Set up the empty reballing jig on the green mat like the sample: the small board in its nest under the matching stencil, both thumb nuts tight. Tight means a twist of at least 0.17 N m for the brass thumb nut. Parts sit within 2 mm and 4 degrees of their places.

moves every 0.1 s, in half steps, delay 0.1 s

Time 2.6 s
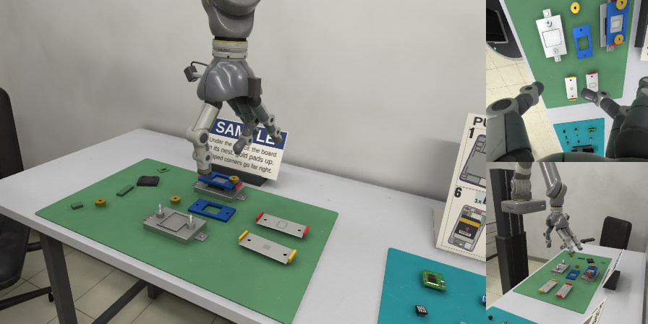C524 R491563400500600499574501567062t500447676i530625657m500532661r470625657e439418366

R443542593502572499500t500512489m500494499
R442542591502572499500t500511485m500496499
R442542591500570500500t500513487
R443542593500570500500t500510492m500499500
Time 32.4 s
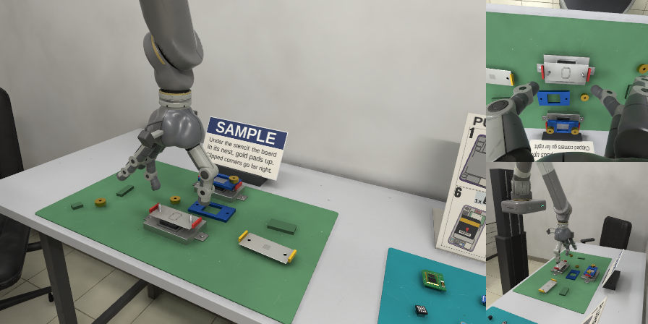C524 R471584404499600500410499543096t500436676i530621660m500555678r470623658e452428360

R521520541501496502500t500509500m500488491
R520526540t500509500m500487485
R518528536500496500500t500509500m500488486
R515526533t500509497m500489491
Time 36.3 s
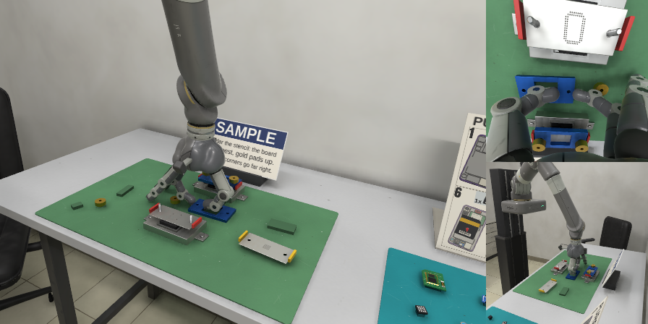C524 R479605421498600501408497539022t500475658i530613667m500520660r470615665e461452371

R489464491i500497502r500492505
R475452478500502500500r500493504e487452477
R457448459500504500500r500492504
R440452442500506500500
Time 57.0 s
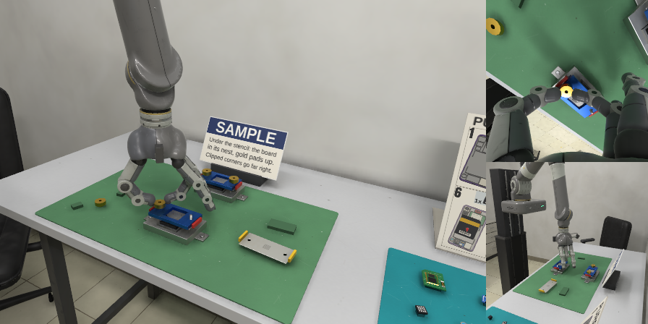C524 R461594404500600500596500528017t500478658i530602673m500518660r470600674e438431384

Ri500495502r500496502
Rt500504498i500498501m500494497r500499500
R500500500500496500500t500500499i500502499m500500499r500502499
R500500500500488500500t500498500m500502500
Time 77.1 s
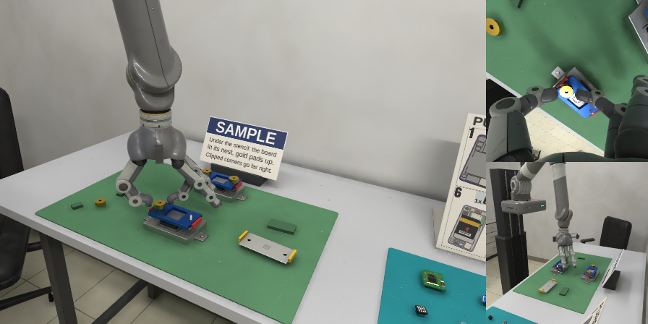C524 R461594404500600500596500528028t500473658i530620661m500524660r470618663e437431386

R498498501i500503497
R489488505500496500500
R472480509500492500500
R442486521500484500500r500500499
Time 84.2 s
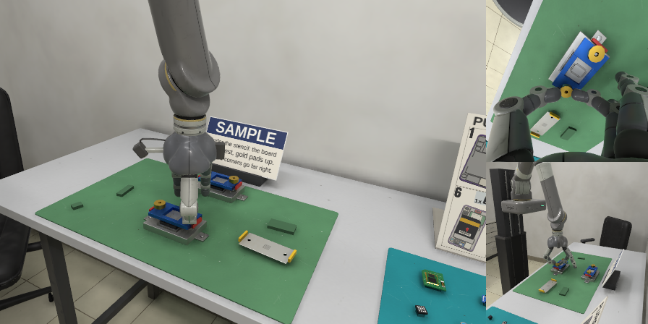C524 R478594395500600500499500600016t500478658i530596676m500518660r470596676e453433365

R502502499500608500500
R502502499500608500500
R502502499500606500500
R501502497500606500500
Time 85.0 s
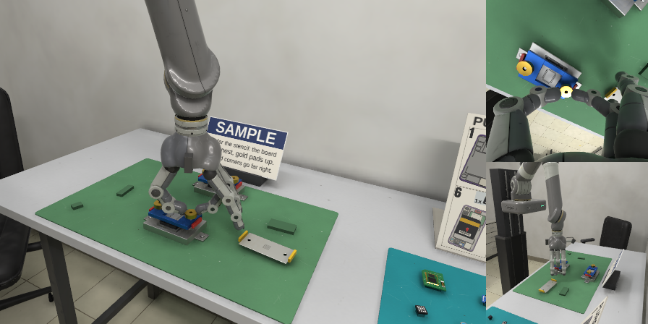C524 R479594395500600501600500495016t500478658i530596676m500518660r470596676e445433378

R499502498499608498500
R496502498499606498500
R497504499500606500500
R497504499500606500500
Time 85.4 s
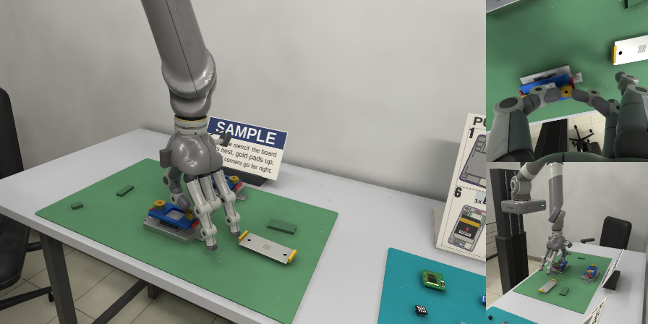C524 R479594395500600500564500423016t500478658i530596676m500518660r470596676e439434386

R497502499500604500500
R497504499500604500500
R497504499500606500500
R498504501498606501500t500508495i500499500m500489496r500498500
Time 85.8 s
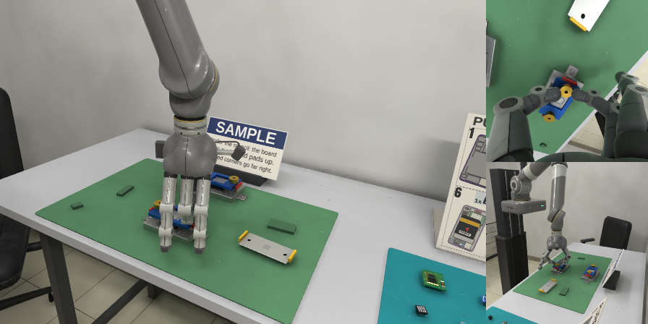C524 R478594394500600501478501402016t500478658i530596676m500518660r470596676e430438397

R498504501498598501500
R498502501500560500500
R498502501500520500500
hold
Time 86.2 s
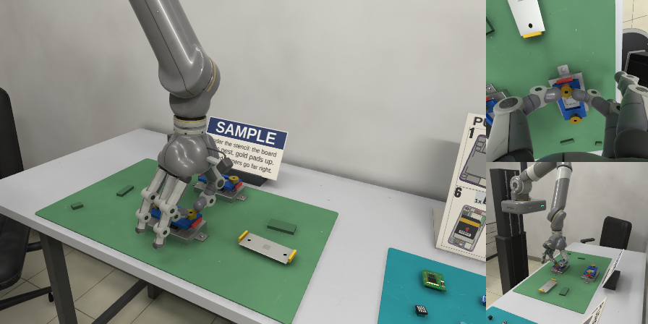C524 R478594395500600500429500430016t500478658i530594676m500518660r470594676e425441403

hold
R498504501500496500500t500506496m500492497
R498504501500492500500t500502499m500497499
R498504501500482500500t500499500m500501500
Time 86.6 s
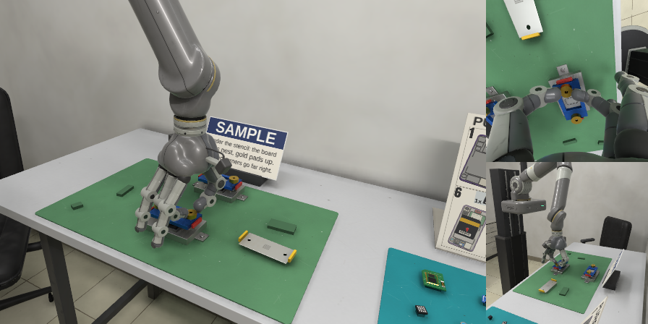C524 R478594394500600500429500430016t500478658i530594676m500518660r470594676e425442403

R498502501500468500500t500498500m500502500
R500502500500436500500t500497500m500503500
R500502500500404500500
R502500499500392500500i500502499m500503500r500502499
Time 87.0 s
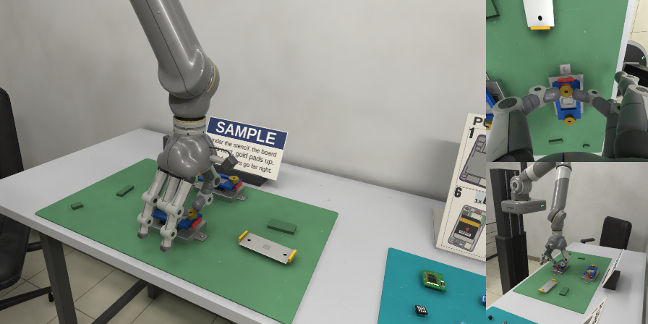C524 R478594395500600500451500413020t500476658i530594676m500519660r470594676e428440400

R502500499501390502500t500500501i500512494m500502500r500513494
R501498502501390502500t500501500i500520489m500501500r500520489
R501498502500390500500i500520488
R500500500500392500500i500516489r500515489
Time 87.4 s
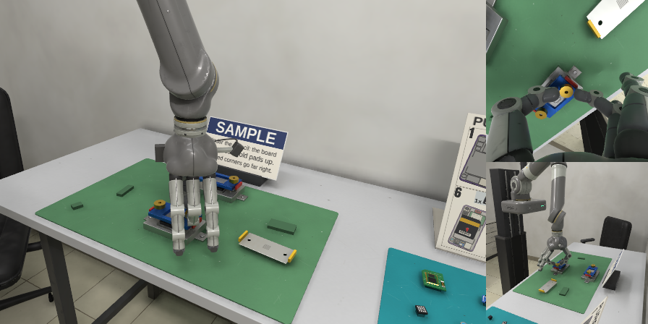C524 R478594395500600500544500410023t500476658i530610669m500522660r470609669e437435389

R500500500501392502500i500511492r500512491
R500500500501392502500i500506494r500509493
R500500500500392500500i500503497r500505496
R501500502500390500500i500504496
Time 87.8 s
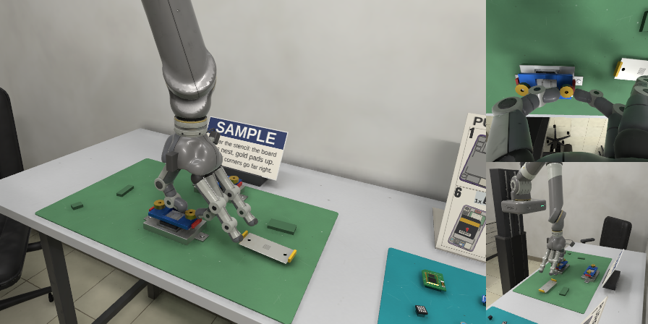C524 R478594395500600500597500474023t500476658i530621660m500522660r470623658e443434381

R499500503501392502500i500503497
R500500500500392500500i500503497
R500500500500392500500i500503497
R498498501500392500500i500503497
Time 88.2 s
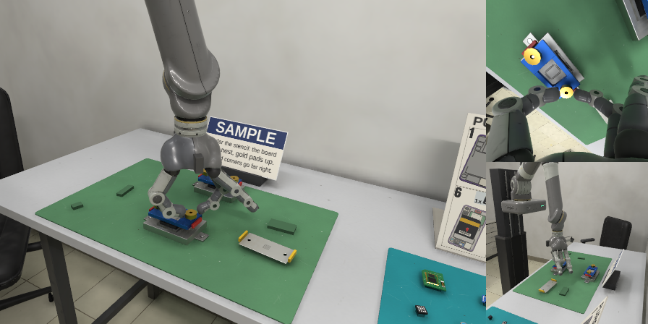C524 R478594395500600500583500556023t500476658i530619662m500522660r470624657e448433374

R500500500500392500500i500503497
R499500498500392500500i500503497
R499500498498392501500i500506494
R500500500498392501500
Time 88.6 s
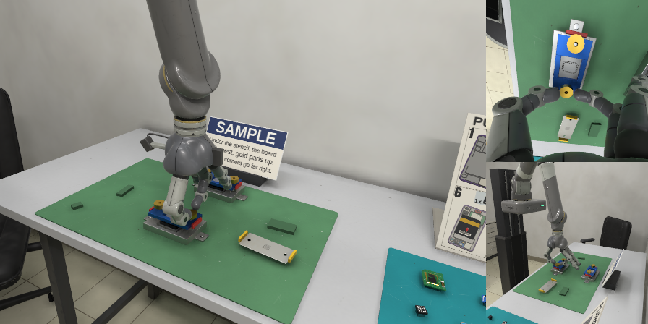C524 R478594395500600500523500597023t500476658i530618663m500522660r470624657e451433369

R500500500500392500500
R499500498500392500500
R497500499500392500500
R500500500500392500500
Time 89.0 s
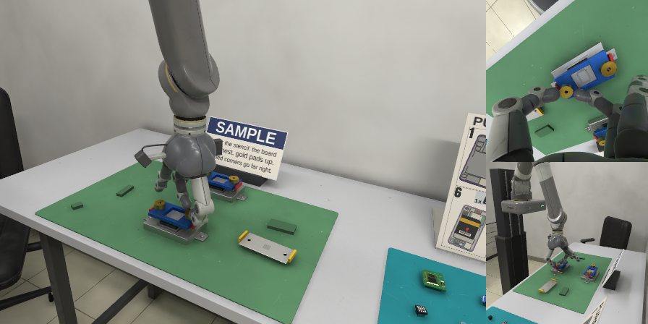C524 R478594395500600500434500575023t500476658i530619662m500522660r470624657e457435360

R499500498500398500500
R500500500501438502500
R500500500
R500500500500500500500
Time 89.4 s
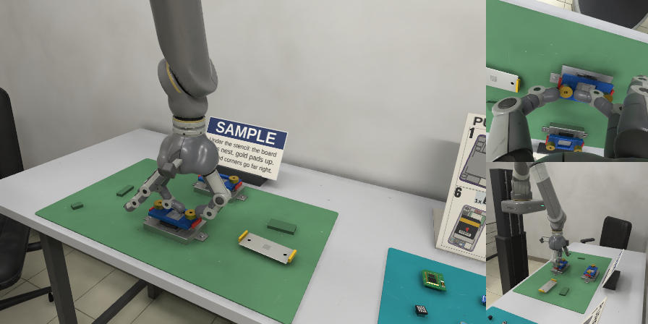C524 R478594395500600500403500524023t500476658i530619662m500522660r470624657e460437355

hold
R500500500t500504500m500496500
R500500500500502500500t500505500m500495500
R500500500500506500500m500495500
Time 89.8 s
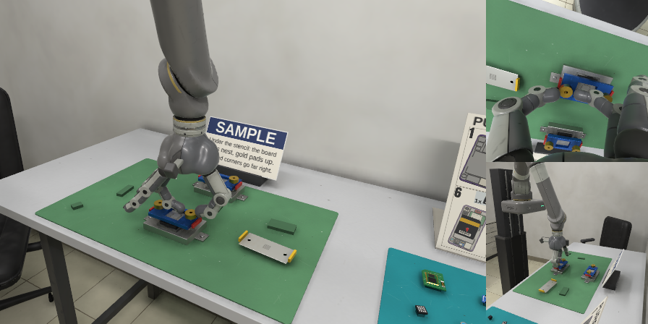C524 R478594395500600500403500525019t500477658i530619662m500520660r470624657e460436355

R498500501500510500500t500499500m500499500
R498502501500518500500t500502498i500505496m500495497r500499501
R498502501500554500500i500502498r500494505
R500500500500592500500t500503498i500500499m500495498r500493506
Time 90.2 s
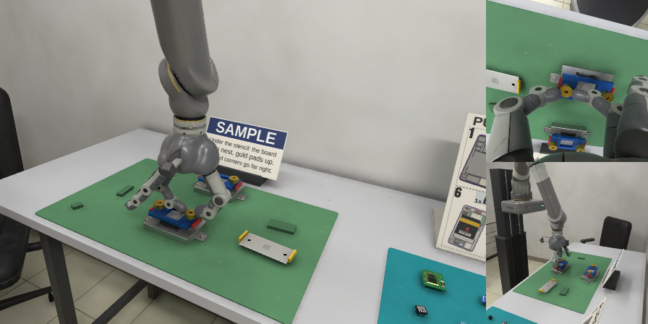C524 R478594395500600500408500538017t500478658i530620661m500518660r470624658e459436357

R500500500500610500500i500499501r500493506
R500500500500612500500i500501499r500494504
R500500500500612500500i500502498r500497502
R500500500500612500500r500498501
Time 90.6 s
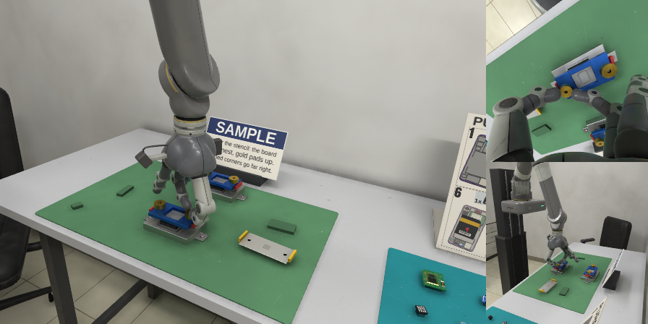C524 R478594395500600500466500594017t500478658i530617663m500518660r470615665e454434365

R500500500500610500500i500497502r500498501
R500500500500610500500i500495503
R499500498500610500500
R499500498500610500500
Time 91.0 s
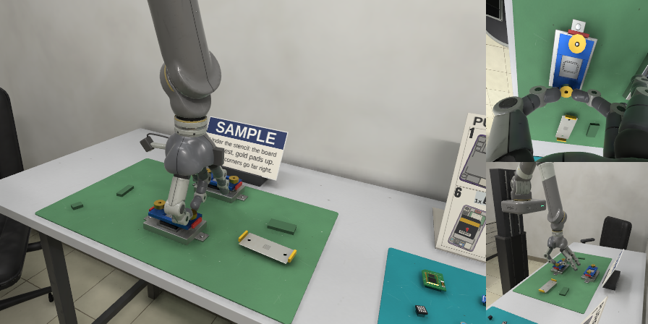C524 R478594395500600500541500591017t500478658i530615665m500518660r470612666e451433370

R499500498500610500500
R499500498500610500500
R499500498498610501500t500504499i500498502m500495498r500498501
R499500498498610501500t500505498i500496503m500494497r500497502
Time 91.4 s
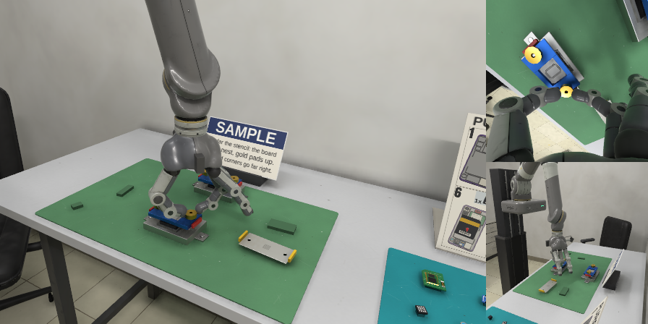C524 R479594395500600500598500518017t500478658i530613666m500518660r470612666e445433379

R499500498500610500500i500495504m500493497r500496503
R499502498499610498500t500506497i500494503m500492496r500496503
R499500498499610498500i500495503m500491496r500494504e476506531
R499500498500610500500t500507497i500495503m500490496r500494504
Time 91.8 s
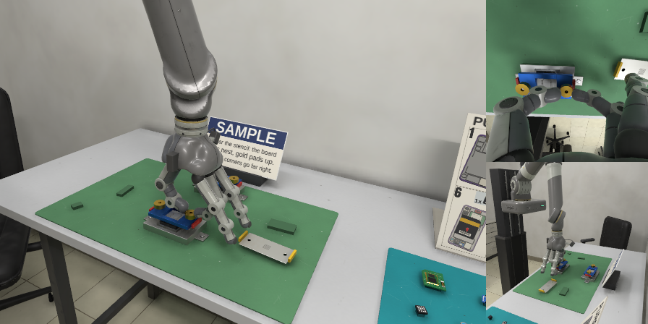C524 R478594395500600500578500437017t500478658i530606670m500518660r470608670e440434386

R499500498500610500500i500495503m500489495r500494504
R497502499500610500500t500508496i500494503r500494503
R497502499500610500500i500494503m500488494
R497502499498610501500
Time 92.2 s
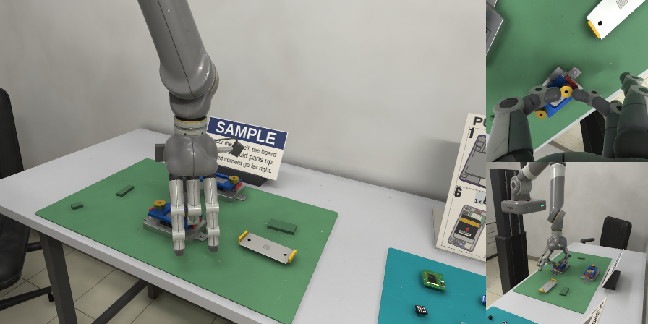C524 R478594395500600501502501400017t500478658i530600674m500518660r470600674e433437394

R498502501498610501500i500496502r500496502
R498502501499602498500
R498500501499562498500
R500500500498520501500
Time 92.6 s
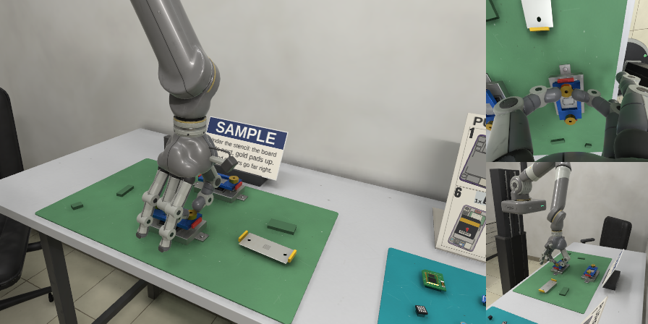C524 R478594395500600501434500424017t500478658i530596676m500518660r470596676e426441402

hold
hold
R500502500500496500500t500506497i500499500m500491496
R500502500500492500500t500502499m500497499
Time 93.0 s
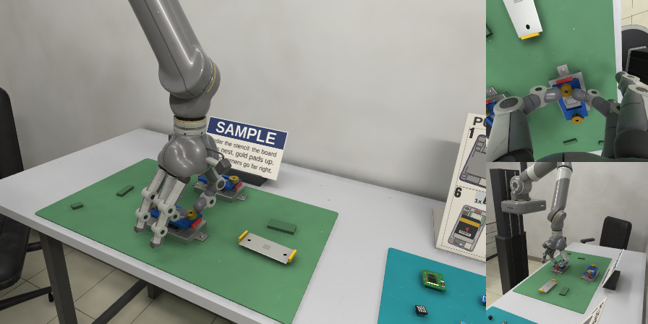C524 R478594395500600500428500431017t500478658i530596676m500518660r470595676e425442403

R500500500500482500500t500499500i500501500m500501500
R500500500500468500500t500498500i500501500m500502500
R499502498500436500500t500497500m500503500
R501502497500404500500
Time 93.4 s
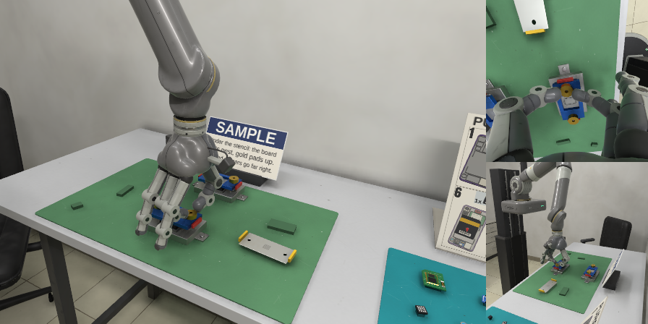C524 R478594395500600500438500421018t500478658i530596676m500519660r470595676e426441402

R502500499500392500500i500503498m500502500r500504498
R501498502500390500500i500507497r500507497
R501498502501390502500i500509495r500509495
R500500500501392502500i500514492r500514491
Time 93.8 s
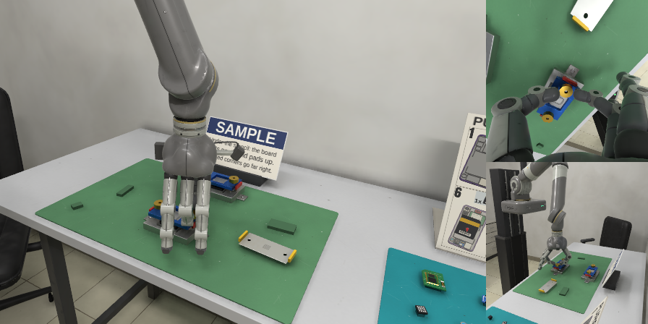C524 R478594395500600500524500403023t500475658i530601674m500521660r470600674e436436391

R502500499500392500500t500501500i500515490r500515490
R500498500500390500500i500515489r500515490
R500500500501390502500i500511491r500511492
R500500500501392502500i500508494r500508494
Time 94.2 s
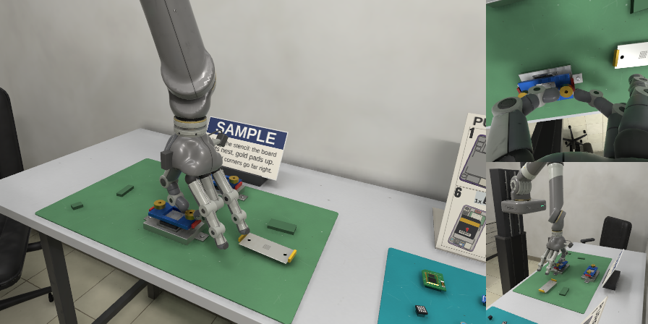C524 R478594395500600500589500454022t500476658i530618662m500522660r470618662e442434383

R501500502500392500500i500505496r500505496
R499500503500392500500
R498500501500392500500r500501499
R500498500500392500500i500503497
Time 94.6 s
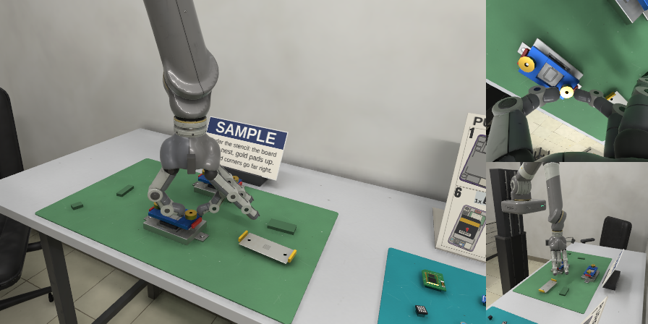C524 R478594395500600500593500537022t500476658i530622659m500522660r470624657e447433376

R500500500500392500500
R500500500500392500500r500502498
R499500498498392501500
R499500498498392501500
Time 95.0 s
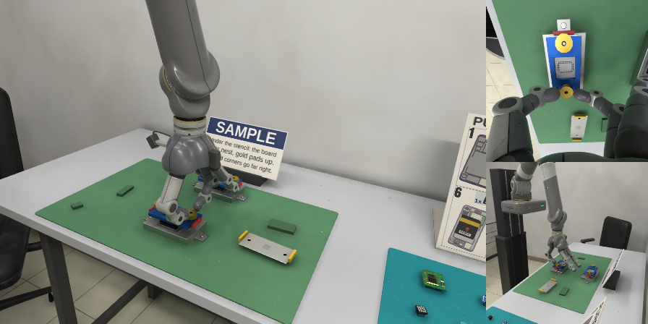C524 R478594395500600500543500590022t500476658i530622659m500522660r470623659e450433371

R500500500500392500500
R500500500500392500500
R499500498500392500500
R499500498500392500500
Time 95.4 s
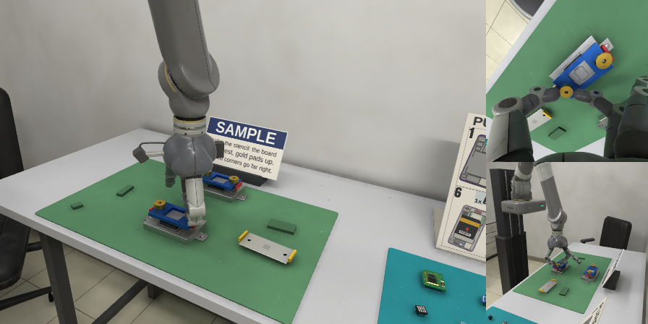C524 R478594395500600500451500587022t500476658i530622659m500522660r470623659e456434362

R499500498500392500500
R500500500500398500500
R500500500500438500500
hold
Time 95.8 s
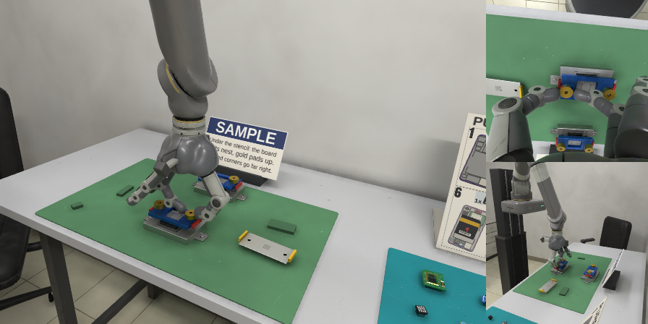C524 R478594395500600500405500533022t500476658i530622659m500522660r470623659e459436356

hold
hold
Rt500504500i500502498m500495500r500502498
R500500500500504500500t500505500
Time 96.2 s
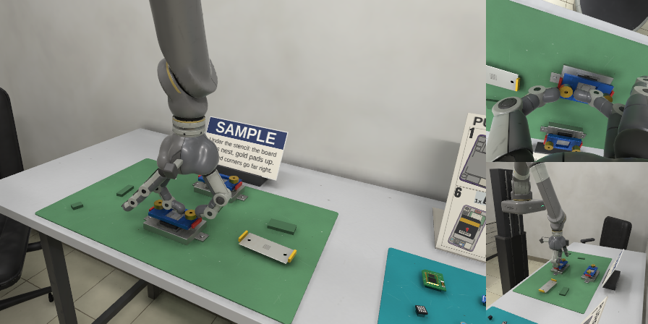C524 R478594395500600500403500525022t500476658i530622659m500521660r470623659e459436355

R500500500500510500500m500495500
R498500501500520500500t500500499m500499499
R498502501500554500500t500502498i500502498m500494497r500501499
R498502501500592500500i500499501r500499501
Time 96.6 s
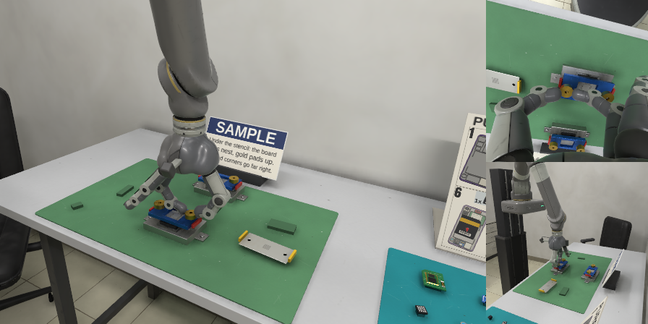C524 R478594395501600500406500533017t500478659i530621660m500519661r470622660e459436356

R500500500500610500500t500503498i500498502r500497502
R500500500500612500500
R502500499500610500500t500504498i500498501r500498502
R502500499500610500500i500497502m500494497r500494505
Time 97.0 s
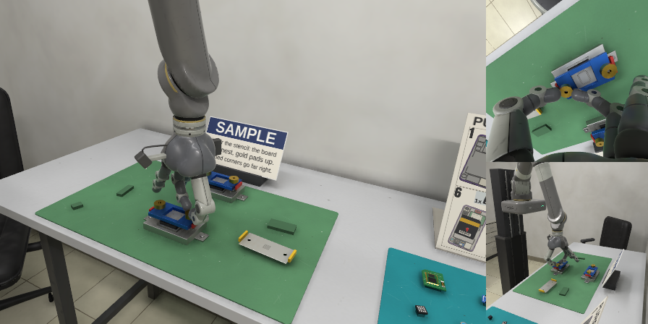C524 R478594395500600500457500590017t500477658i530619662m500518660r470618662e455434363

R502500499500612500500t500505498i500496503m500493497r500493505
R502500499500612500500t500506497i500492505m500492496r500496503
R502500499500610500500i500492505m500491496r500497502
R501500497500610500500i500492505r500495503
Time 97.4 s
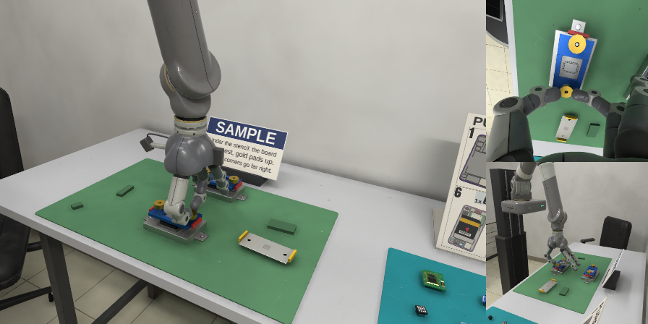C524 R478594395500600500541500591017t500478658i530614666m500518660r470612667e451433370

R501500497500610500500t500507496i500492505m500490495
R499502498500610500500i500492505m500489495r500494504
R499502498500610500500t500508496i500492504m500488494r500493504
R499500498500610500500
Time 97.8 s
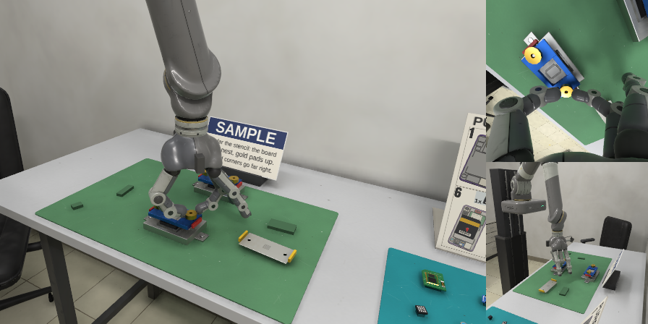C524 R478594395500600500596500528017t500478658i530604672m500518660r470607670e446433377

R499500498499610498500i500495502r500495502
R499502498499610498500i500496502r500495502
R499502498500610500500r500495502e477506530
R499502498500610500500r500495502
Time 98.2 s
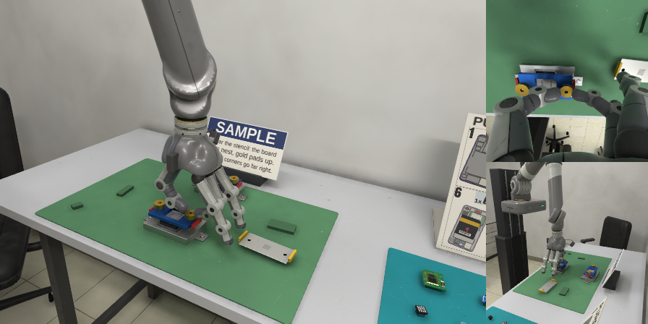C524 R478594395500600500577500436017t500478658i530596675m500518660r470599674e440435386

R499502498498610501500
R497502499498610501500
R497502499499610498500
R497502499499610498500
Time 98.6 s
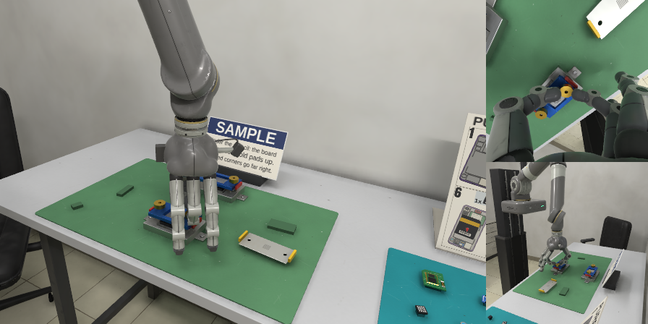C524 R478594395500600500502500400017t500478658i530595676m500518660r470595676e432438395

R497502499500610500500e465522541
R498502501500602500500
R498502501498562501500
hold
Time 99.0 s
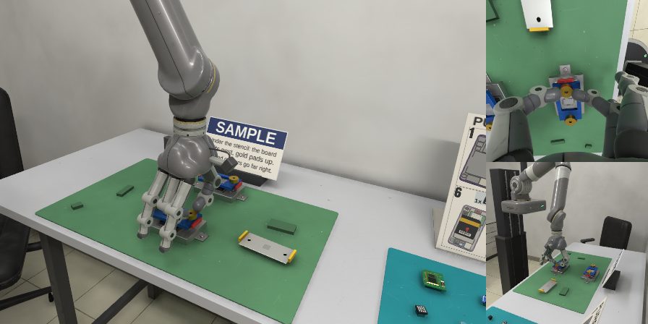C524 R478594395500600501434501425017t500478658i530595676m500518660r470595676e427441402

R500502500500500500500
hold
hold
Rt500506497m500491496
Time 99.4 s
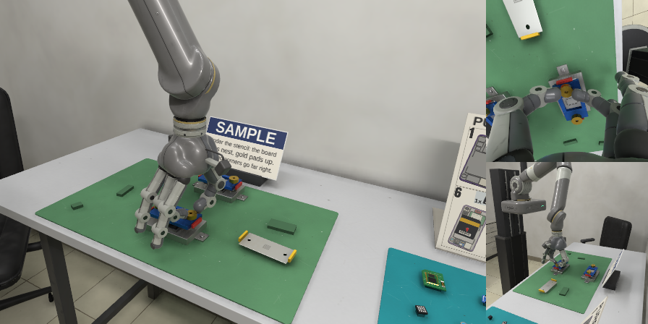C524 R478594395500600500428500431017t500478658i530595676m500518660r470595676e426442403

R500502500500492500500t500502499m500497499
R500502500500482500500t500499500m500501500
R500502500500466500500t500498500m500502500
R500502500500432500500t500497500m500503500
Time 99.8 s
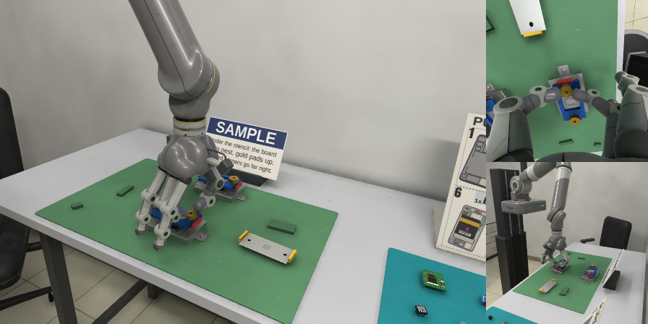C524 R478594395500600500438500421018t500477658i530595676m500519660r470595676e427441401

R500500500500400500500
R502498499500386500500e539476454
R502498499500384500500t500500499i500510495m500501500r500510495
R501498502500384500500t500501500i500519490r500516491
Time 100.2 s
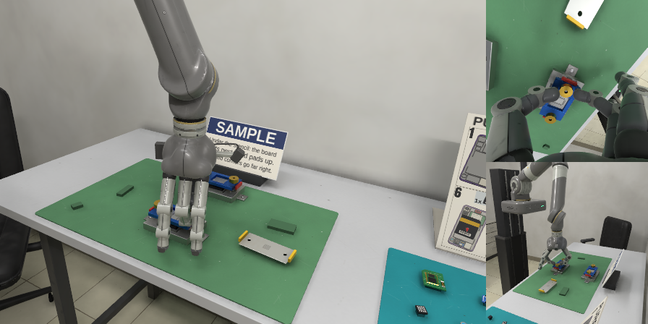C524 R478595394500600500505500400023t500475658i530595676m500521660r470595676e433438395

R501500502500384500500i500519488r500517490
R501500502500386500500i500514490r500515490
R500500500500386500500i500510492r500511492
R500500500501386502500i500512490r500509494
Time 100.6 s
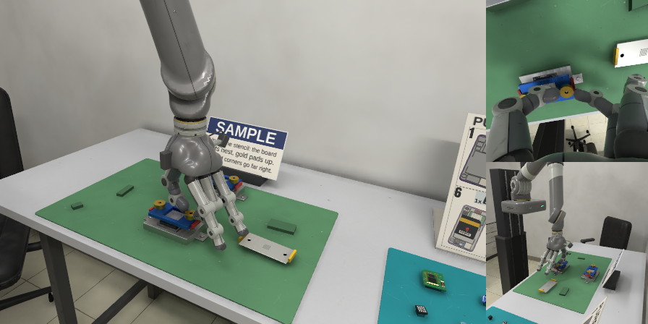C524 R478595395501600500588499452022t500476658i530615665m500521660r470617663e441434384

R500500500499386503500i500510492r500506495
R500500500500386500500r500504497
R498500501500386500500
R500498500500388500500r500504496
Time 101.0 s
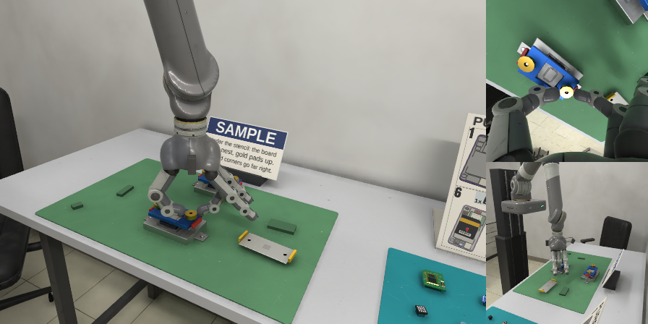C524 R478595395500600500596500528022t500476658i530624658m500521660r470622660e445434378

R500500500500388500500r500502498
R500500500500386500500r500502498
R500500500498386501500
R500500500498388501500
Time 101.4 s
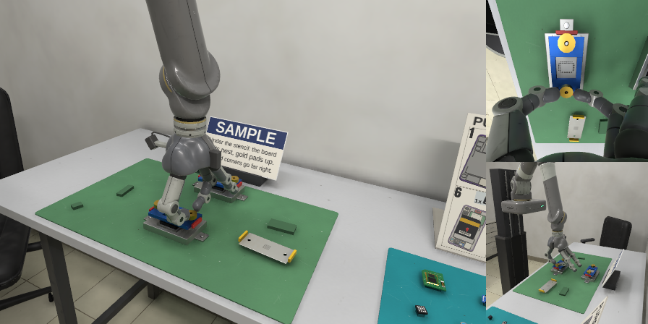C524 R478594395500600500538500592022t500476658i530625657m500521660r470622659e450434371

R497500499500386500500
R499500498500386500500
R499500498500394500500
R500500500500436500500
